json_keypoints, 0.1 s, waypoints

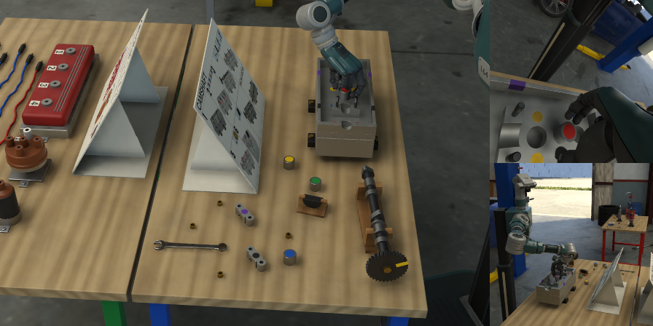R 313 -327 130, 0 0 -100, -64 77 0, 41, tips 15 19 124, 23 75 125, 6 75 125, -10 40 66, -22 39 60. Base. Camera 1044 1259 1308, -21 -74 -64, -96 27 0
{"arm": {"points": [312.8, -326.8, 249.5, 333.0, -350.0, 129.6, 293.6, -303.2, 129.5], "thumb": [15.4, 18.6, 124.2], "index": [23.4, 74.7, 125.3], "middle": [6.3, 75.0, 125.0], "ring": [-10.1, 39.9, 66.0], "little": [-21.6, 38.8, 59.9]}, "base": [0.0, 0.0, 0.000]}

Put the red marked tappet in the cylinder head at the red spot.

{"arm": {"points": [312.0, -327.0, 249.8, 328.2, -344.2, 129.9, 298.7, -309.1, 129.6], "thumb": [15.4, 23.6, 124.2], "index": [23.4, 69.2, 125.3], "middle": [6.4, 69.7, 125.1], "ring": [-10.1, 40.0, 66.1], "little": [-21.3, 38.7, 60.0]}, "base": [0.0, -0.1, 0.000]}
